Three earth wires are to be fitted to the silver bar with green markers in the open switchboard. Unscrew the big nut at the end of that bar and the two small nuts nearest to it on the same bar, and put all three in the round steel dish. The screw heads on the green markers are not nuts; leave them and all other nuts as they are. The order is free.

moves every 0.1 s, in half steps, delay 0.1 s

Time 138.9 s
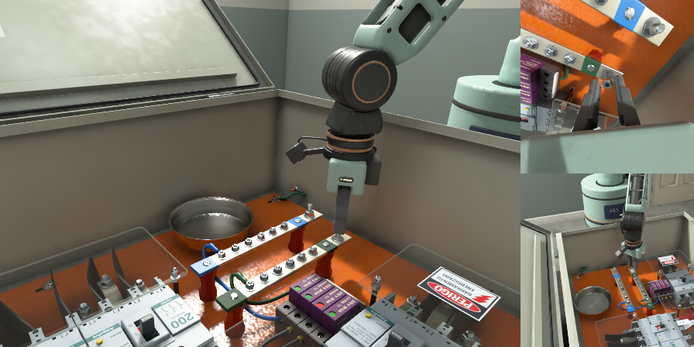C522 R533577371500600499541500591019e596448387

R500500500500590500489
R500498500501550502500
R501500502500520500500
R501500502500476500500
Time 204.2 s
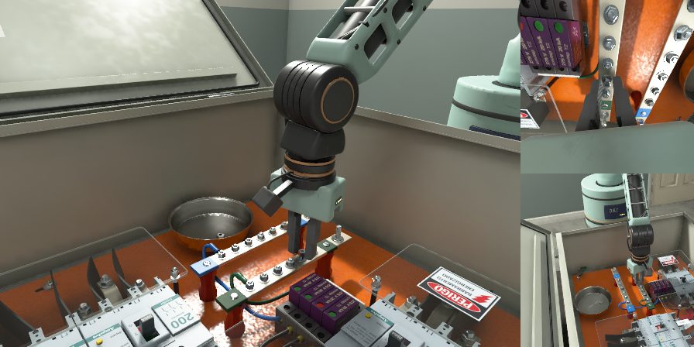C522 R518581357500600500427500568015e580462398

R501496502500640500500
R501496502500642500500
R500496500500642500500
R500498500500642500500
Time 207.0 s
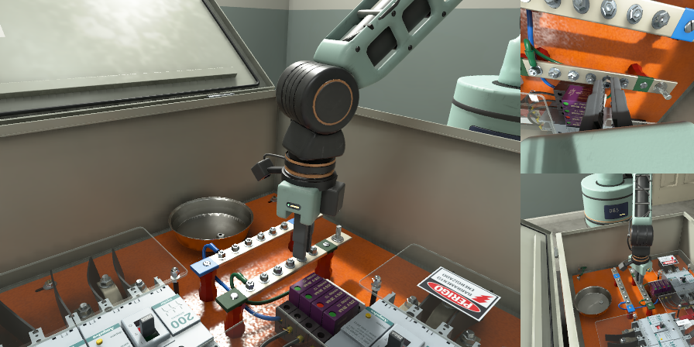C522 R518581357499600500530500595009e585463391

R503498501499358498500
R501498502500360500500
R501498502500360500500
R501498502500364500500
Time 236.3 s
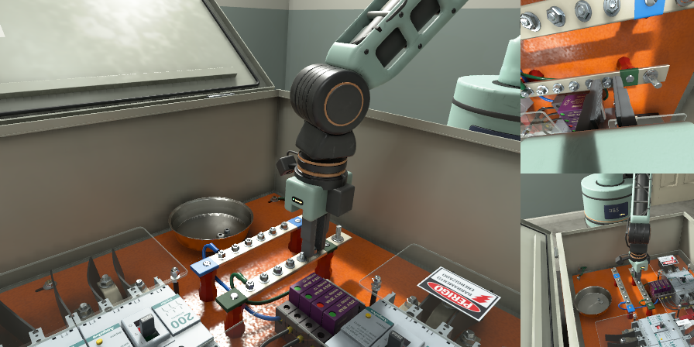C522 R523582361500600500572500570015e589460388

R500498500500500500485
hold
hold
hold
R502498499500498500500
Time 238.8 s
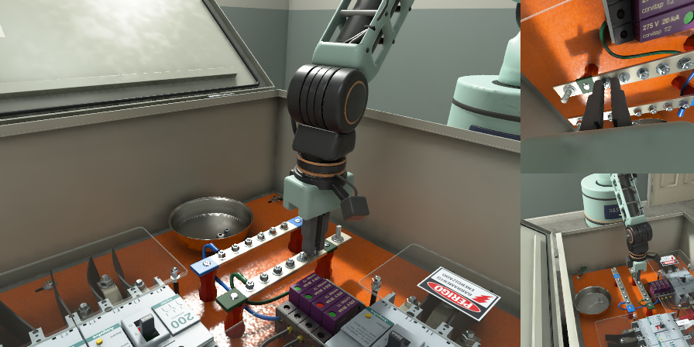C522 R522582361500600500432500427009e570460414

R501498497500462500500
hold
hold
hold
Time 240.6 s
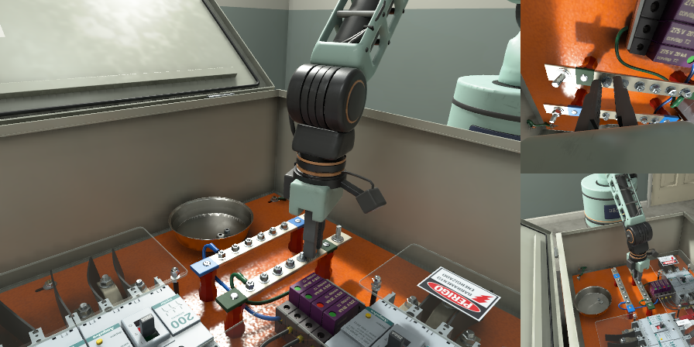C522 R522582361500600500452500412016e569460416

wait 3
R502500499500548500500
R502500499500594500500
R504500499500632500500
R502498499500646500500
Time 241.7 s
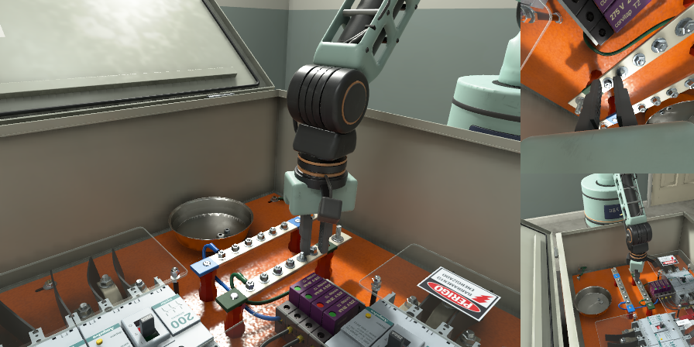C522 R523582361500600500400500501016e575458406

R500498500501652502500
R500498500500652500500
R500500500500652500500
R500500500500652500500
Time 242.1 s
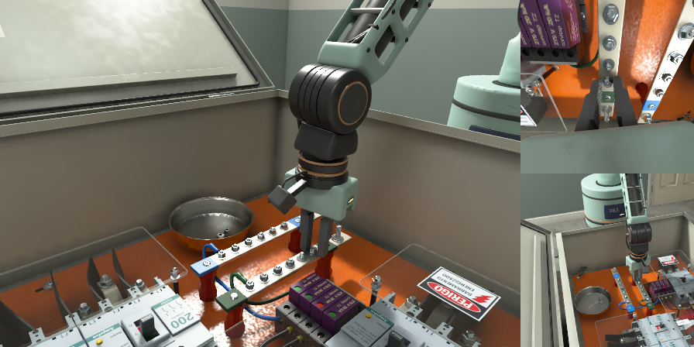C522 R523582361500600500433500574016e580457400

R500500500500652500500
R500498500500652500500
R500498500500652500500
R500498500500652500500
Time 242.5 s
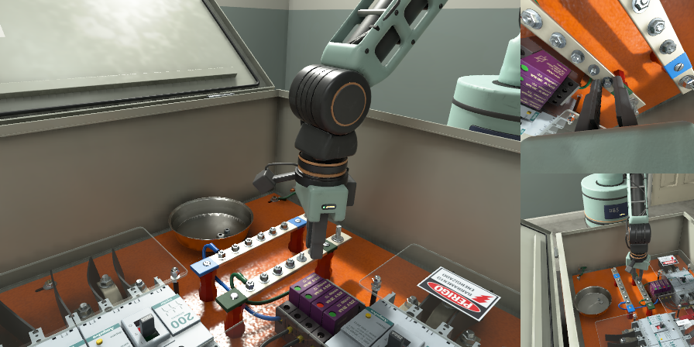C522 R523582361500600500509500600016e585458393

R500498500500652500500
R500498500500652500500
R501500502500652500500
R501500502500646500500
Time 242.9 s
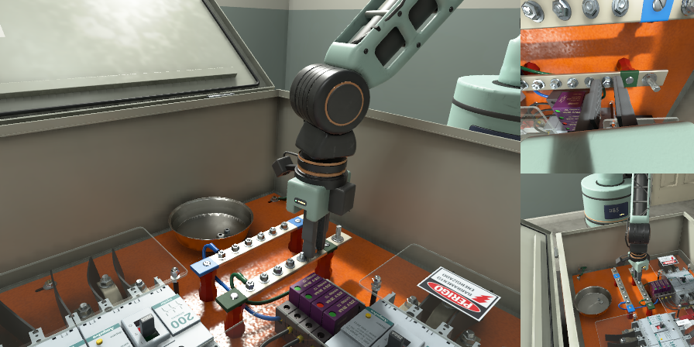C522 R523582361500600500579500561016e590461388

R500500500500614500500
R500498500501576502491
hold
R501500502500506500500
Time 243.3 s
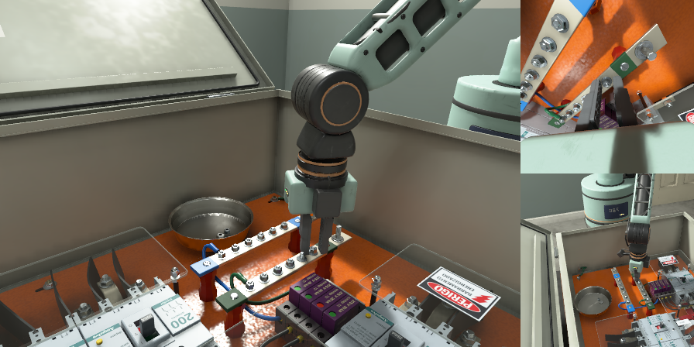C522 R523582361500600500600500506016e593462384

R500500500500456500500
R503500501502408499500
R502500499500372500500
R502500499500356500497
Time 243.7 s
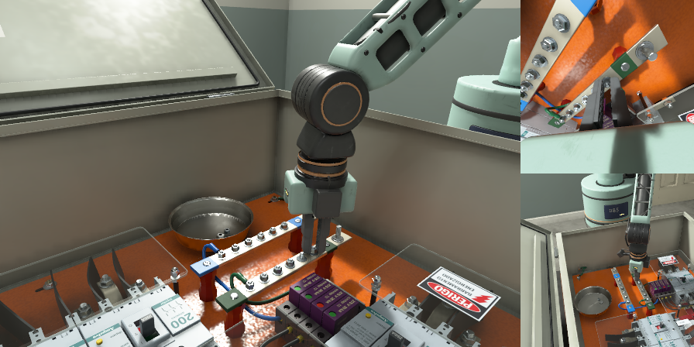C522 R523582361500600500596500529009e591461386

R502498499499350498500
R502498499500348500500
R500498500500348500500
R500498500500348500500
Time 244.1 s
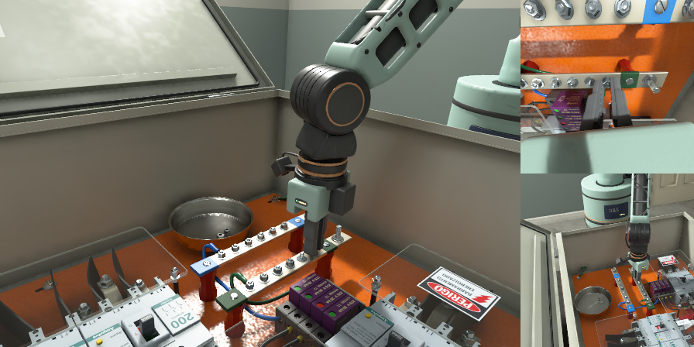C522 R523582361500600500545500589009e586459392

R502498499499348498500
R502498499499348498500
R502498499500348500500
R502498499500348500500
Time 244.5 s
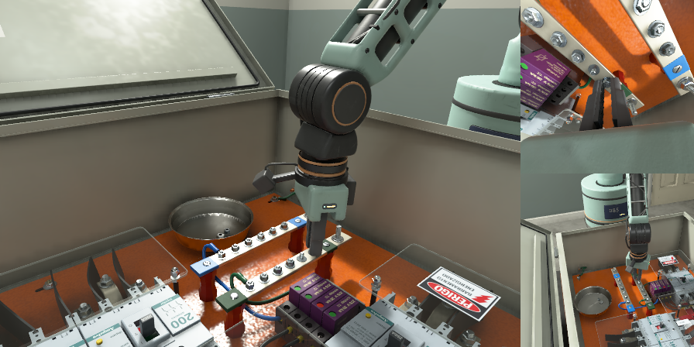C522 R523582361500600500465500594009e581457399

R502498499500348500500
R502498499499348498500
R502498499499350498500
R502498499499350498500
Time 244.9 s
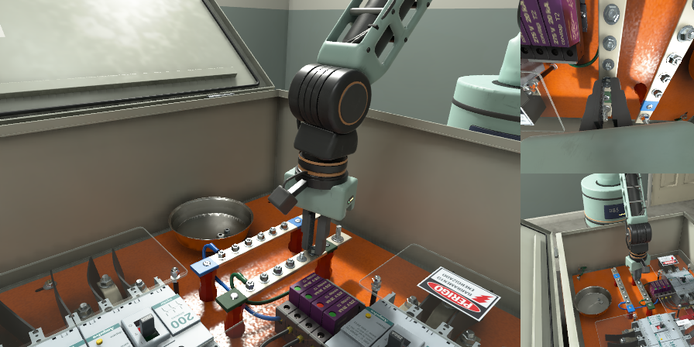C522 R523582361500600500408500539009e576457405

R502498499500350500500
R502498499500348500500
R502498499500348500500
R502498499499354498500
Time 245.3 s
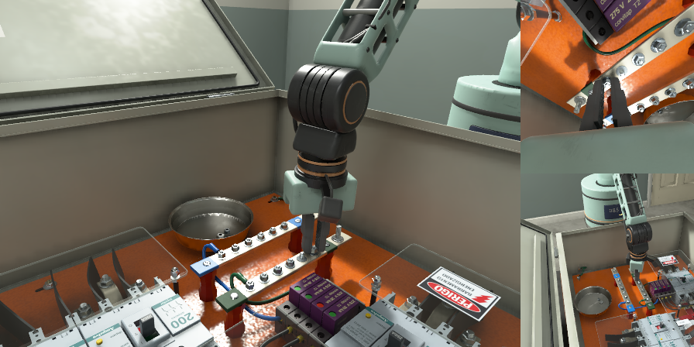C522 R523582361500600500409500459009e572459412

R502498499499386498500
R502498499499424498507
hold
R502498499500484500500
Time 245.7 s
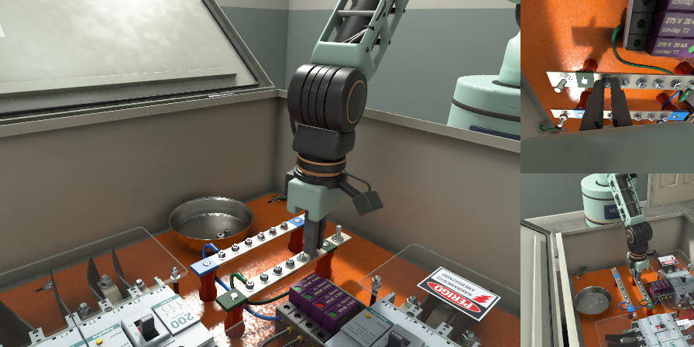C522 R523582361500600500445500416009e569460416

hold
hold
hold
hold
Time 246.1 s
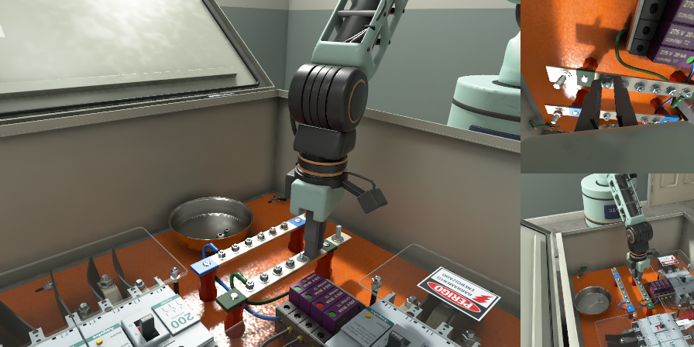C522 R523582361500600500451500413016e569460416

hold
R499500503
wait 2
R500500500500544500500
R500500500500590500500
R500498500500630500500
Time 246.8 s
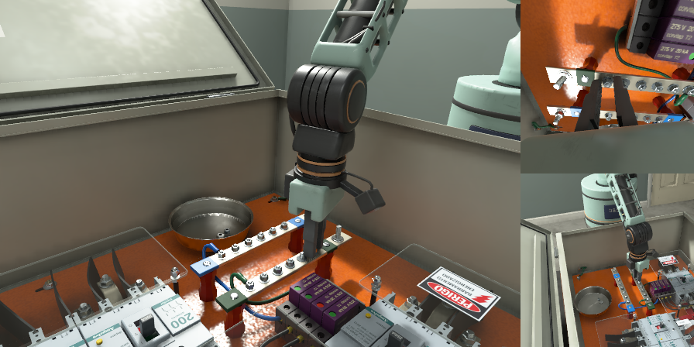C522 R522582361500600500437500422016e570460415

R502498499500646500500
R500498500500650500500
R500498500500652500500
R500498500501652502500
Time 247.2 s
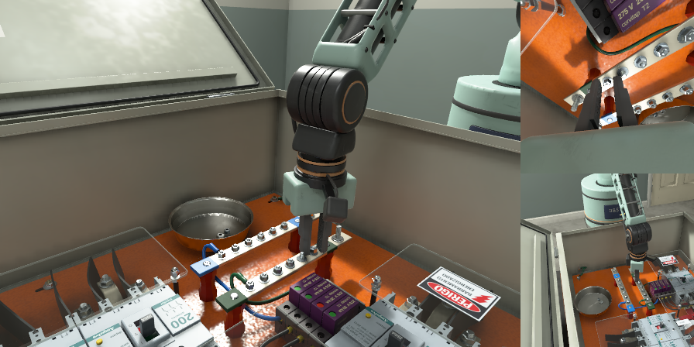C522 R523582361501600500400501490016e574458409

R500498500501652502500
R500500500501652502500e535496449
R500500500500652500500
R500500500500652500500
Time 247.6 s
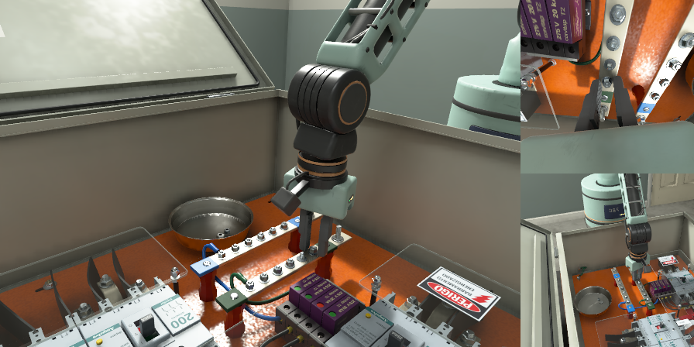C522 R523582361500600500425500567016e579457401

R500498500500652500500
R500498500500652500500
R500498500500652500500
R500498500500652500500
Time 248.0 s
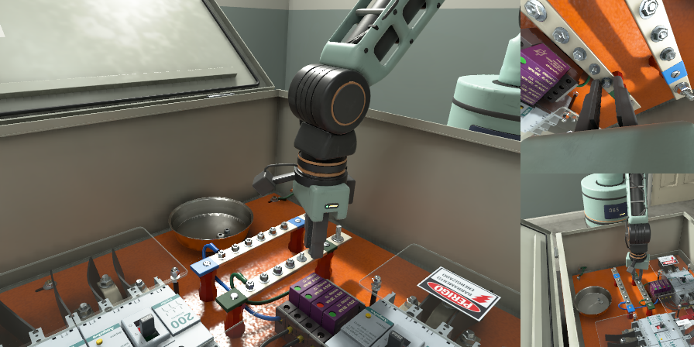C522 R523582361500600500498500600016e584458395

R500500500500652500500
R500498500500652500500
R500500500500652500500
R500500500500652500500
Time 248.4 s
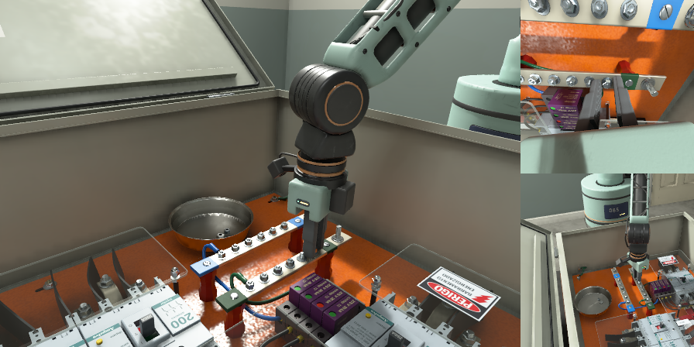C522 R522582361500600500572500569016e588460389

R500500500500646500500
R502498499500614500500
R500498500501576502491
hold
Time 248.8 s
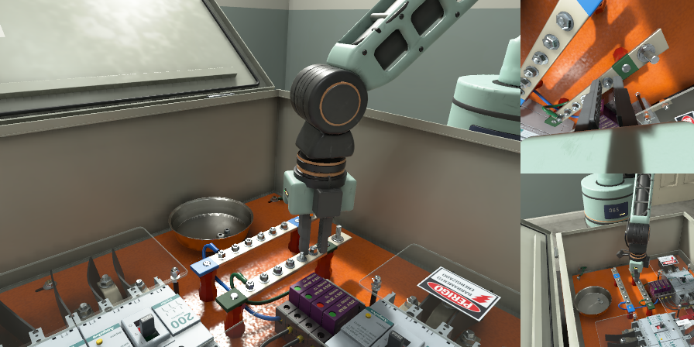C522 R523582361500600500599500513016e592462385

R501500502502506499500
R501500502500456500500
R501498502500408500500
R500498500500372500500
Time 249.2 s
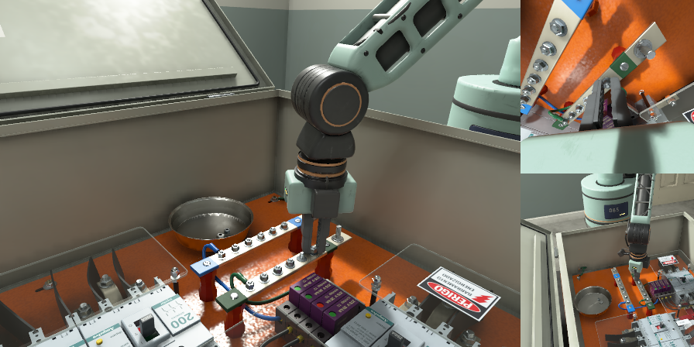C522 R523582361500600500598500521010e592462385

R500498500500356500500
R500498500500350500497
R500498500500350500497
R501498502500348500500
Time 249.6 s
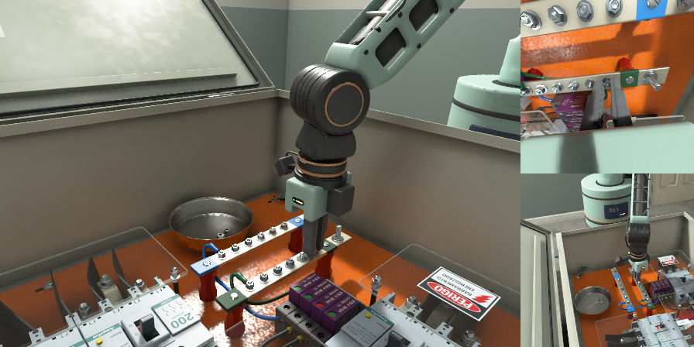C522 R522582361500600500554500584009e587459391

R501498502500348500500
R503498501499348498500
R503498501499348498500
R503498501500348500500
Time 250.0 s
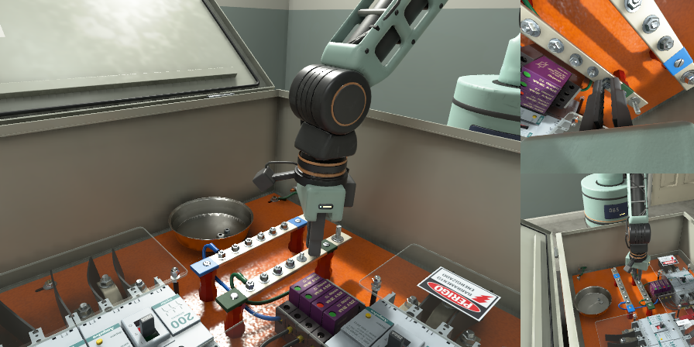C522 R522582361500600500475500597009e582457397

R501498502500348500500
R501498502500350500500
R501498502500350500500
R501498502500350500500
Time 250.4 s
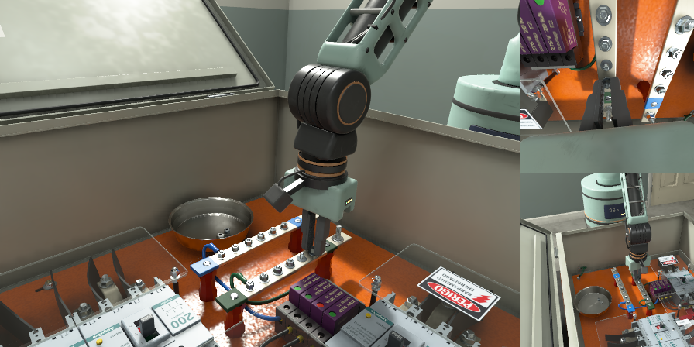C522 R522582361499600500418500557009e578457402

R501498502500348500500e475506537
R501498502502348499500
R501498502502348499500
R501498502500348500500
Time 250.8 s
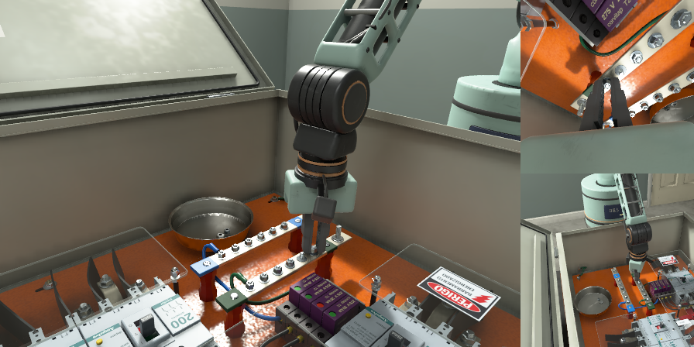C522 R523582361500600500405500469009e573458409

R501498502500354500500
R501498502500386500500
R501498502500424500507
hold
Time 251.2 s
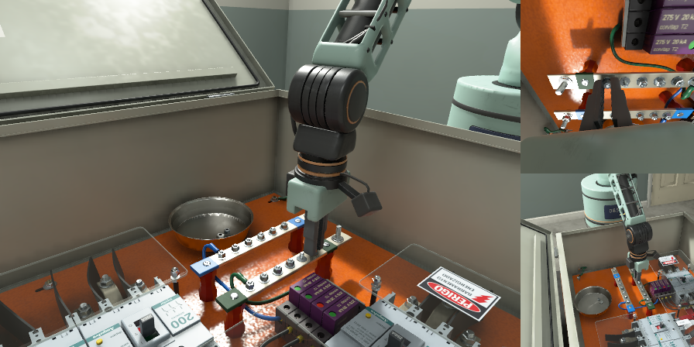C522 R523582361500600500445500416009e570460415

hold
hold
hold
hold
R500498500500500500500
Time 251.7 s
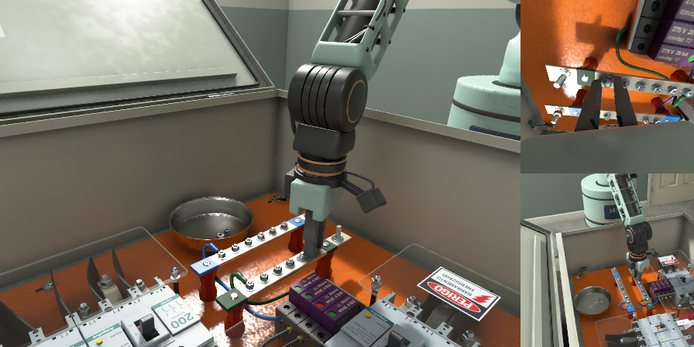C522 R523582361500600500451500413016e570460416

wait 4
R500500500500546500500
R500500500500592500500
R502500499500630500500
R500498500500646500500
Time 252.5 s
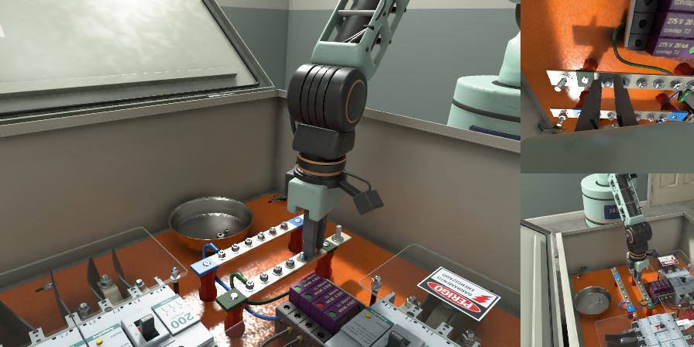C522 R523582361500600500430500429016e571459413

R500498500500650500500
R500498500500652500500
R500500500500652500500
R500500500500652500500
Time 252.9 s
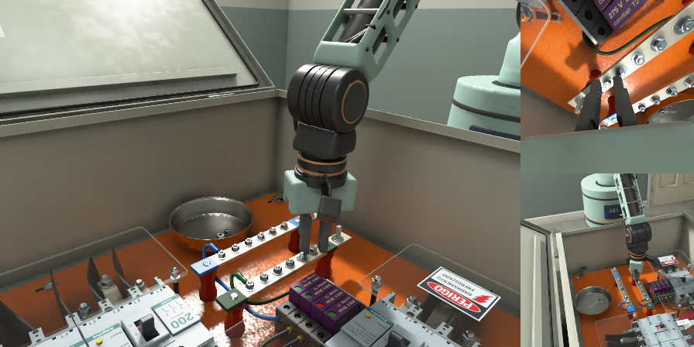C522 R523582361500600500400500501016e576457406

R500500500500652500500
R500498500500652500500
R500498500500652500500
R501498502500652500500
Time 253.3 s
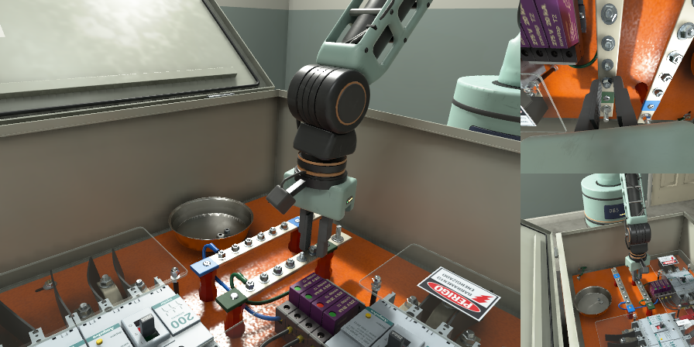C522 R523582361500600500426500567016e579457401

R501500502500652500500
R500500500502652499500
R500500500502652499500
R500498500500652500500
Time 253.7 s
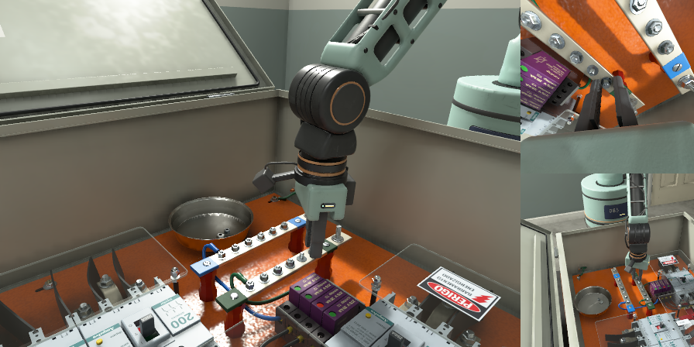C522 R523582362500600500509500600016e585459393

R500498500501652502500
R500498500501652502500
R500500500500652500500
R500500500500646500500
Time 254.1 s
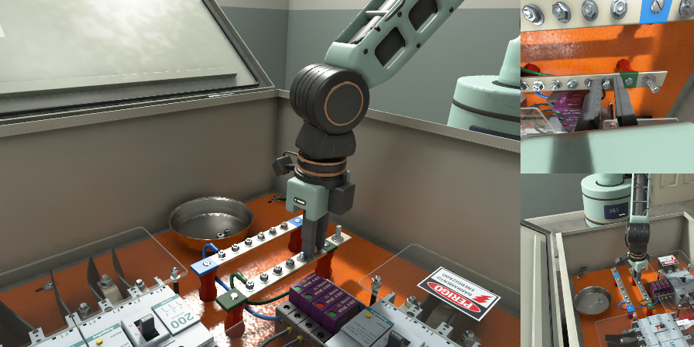C522 R523582361500600500579500561016e590461387

R500498500500614500500
R500498500500574500491
hold
R500500500500506500500
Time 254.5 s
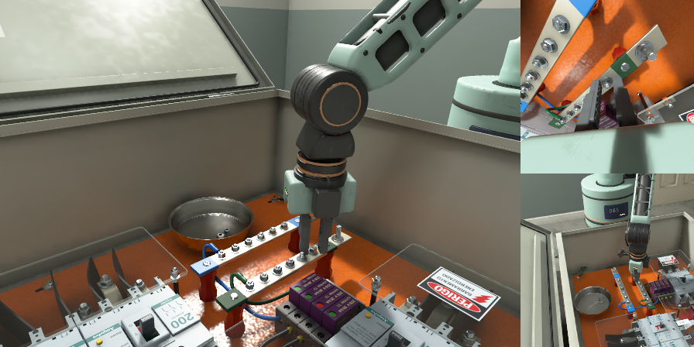C522 R522582361500600500600500509016e592463384

R502500499500456500500
R500498500500410500500
R500498500500372500500
R500498500500356500500
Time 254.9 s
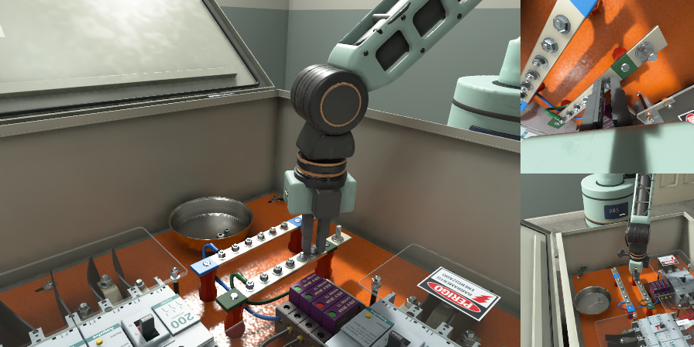C522 R523582361500600500598500521010e592462385

R500498500500350500497
R500498500500350500497
R502498499500348500500
R503498501499348498500
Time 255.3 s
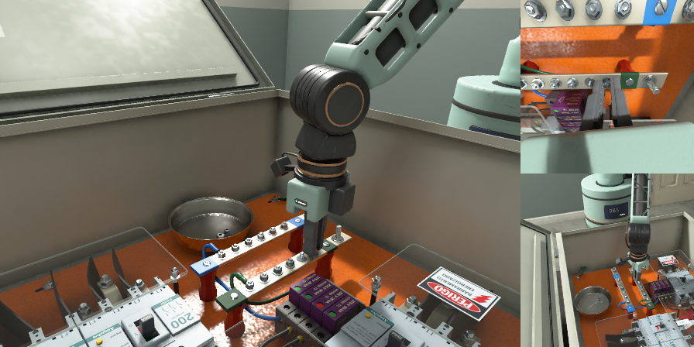C522 R522582361499600501545500589009e586459392

R503498501499348498500
R503498501499348498500
R503498501500348500500
R501498502500348500500
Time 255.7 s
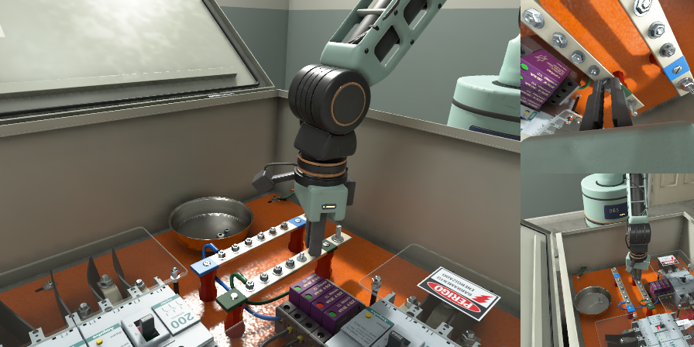C522 R522582361500600500465500594009e581457398

R501498502500350500500
R501498502499350498500
R501498502500350500500
R501498502500348500500
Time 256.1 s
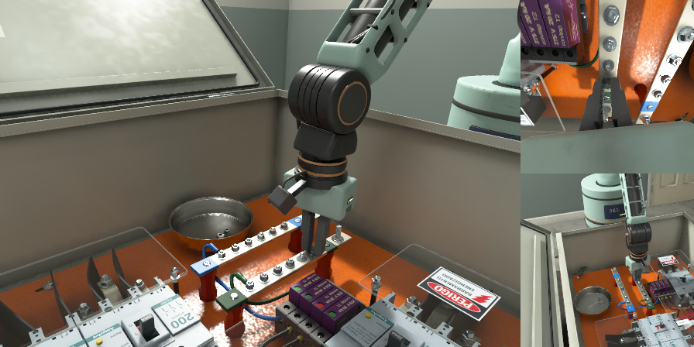C522 R522582361500600500408500539009e576457405

R501498502500348500500
R501498502500348500500
R501498502500348500500
R501498502500354500500
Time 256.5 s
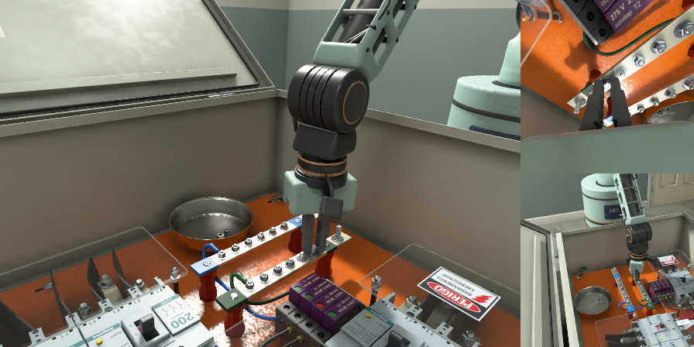C522 R523582361500600500409500459009e572459412

R501498502500386500500
R501498502500424500507
R501498502500462500500
hold
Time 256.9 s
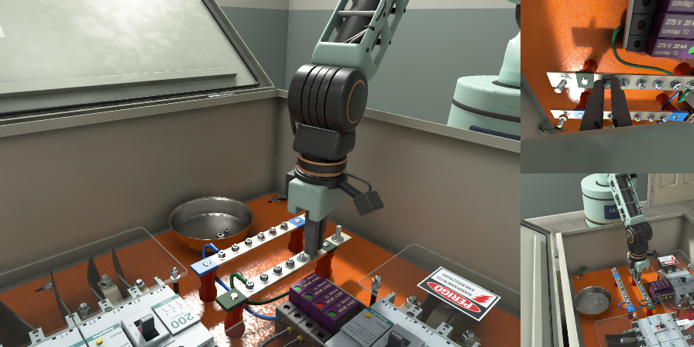C522 R523582361500600500448500415009e569460416

hold
R500498500
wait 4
R502500499
hold
hold
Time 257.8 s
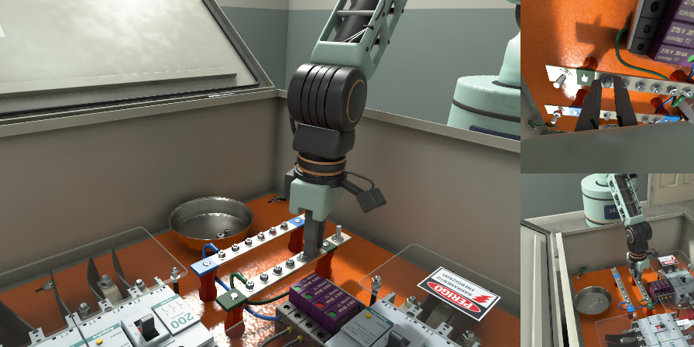C522 R523582361500600500451500413016e569460416

R500500500500546500500
R500498500500592500500
R500498500500630500500
R501498497500644500500
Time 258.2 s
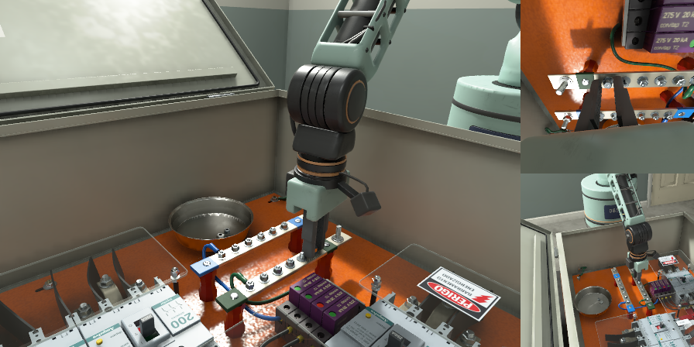C522 R523582361500600500423500436016e571459413

R500498500500650500500
R500498500500652500500
R500498500500652500500
R500498500500652500500
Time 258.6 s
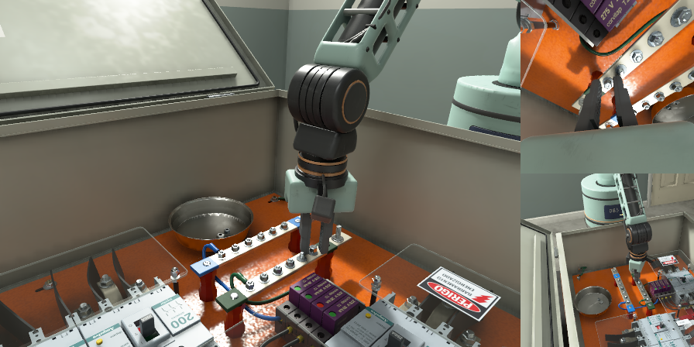C522 R523582361500600499401500511016e575457407

R500500500500652500500
R500498500500652500500
R500498500502652499500
R500498500502652499500
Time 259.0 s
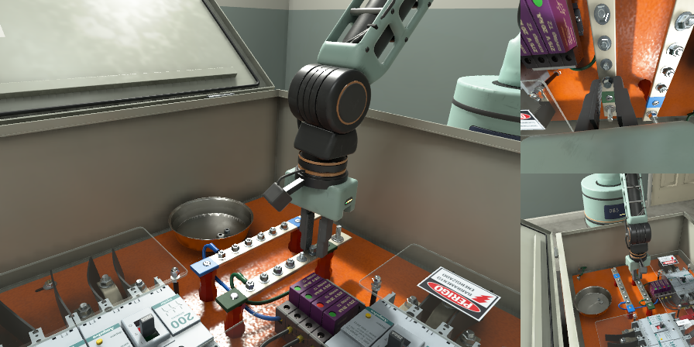C522 R523582361500600500441500581016e580457400

R500500500500652500500
R500500500500652500500
R501500502501652502500
R500498500500652500500
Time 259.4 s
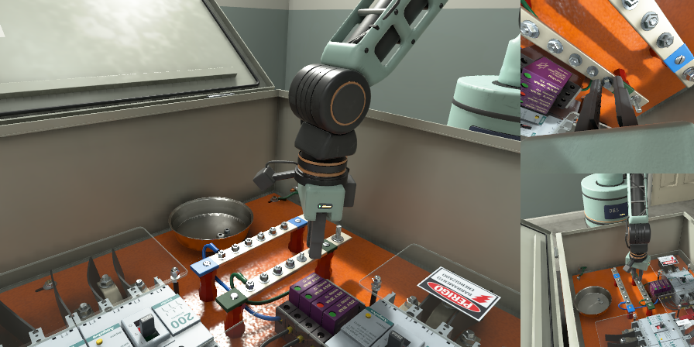C522 R523582361500600500519500598016e585458394

R500498500500652500500
R500498500500652500500
R500498500500652500500
R502500499500646500500e536520459
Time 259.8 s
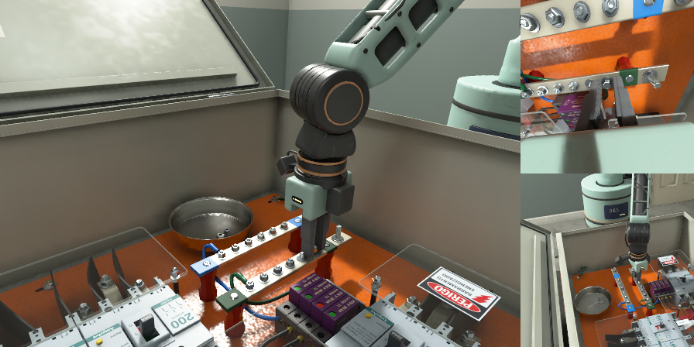C522 R523582361500600500585500553016e590461388

R500498500500614500500
R500498500500576500491
hold
R500500500500506500500
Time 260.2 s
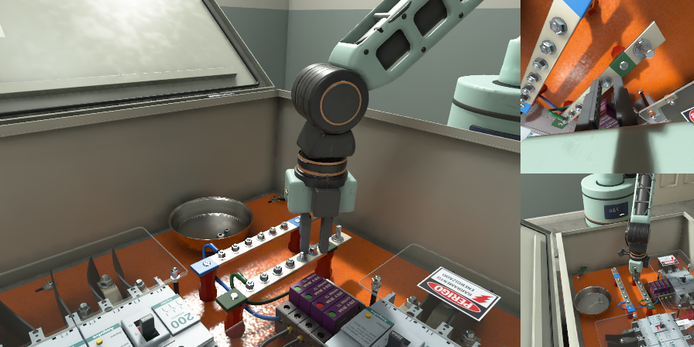C522 R523582361500600500600500504015e593463384

R500500500500456500500
R501500502500408500500
R501500502500372500500
R501500502500356500497
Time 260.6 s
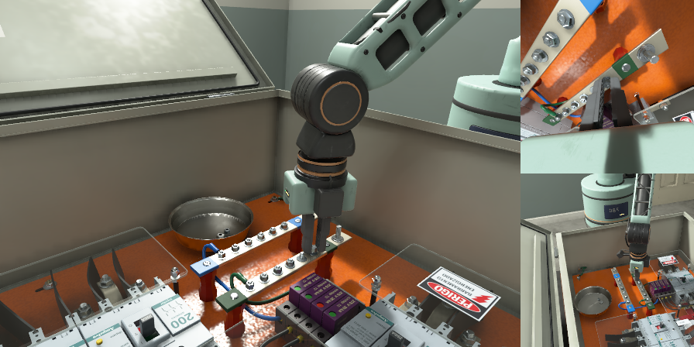C522 R523582361500600500592500538010e591462386

R501500502500350500500
R500498500500348500500
R500498500500348500500
R500498500500348500500
